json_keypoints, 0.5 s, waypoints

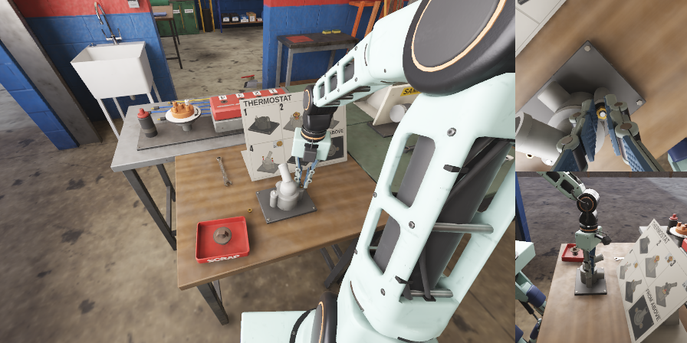R 456 -21 957, 0 0 -100, -23 -97 0, 12. Base. Camera 1 134 1459, 71 -1 -71, -2 -100 0
{"arm": {"points": [455.8, -20.6, 1077.3, 459.4, -5.1, 957.2, 451.9, -36.5, 957.3]}, "base": [0.0, 0.0, 0.000]}

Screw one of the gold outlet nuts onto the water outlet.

{"arm": {"points": [452.2, -24.6, 1077.2, 460.8, -20.9, 957.1, 442.9, -29.9, 957.2]}}
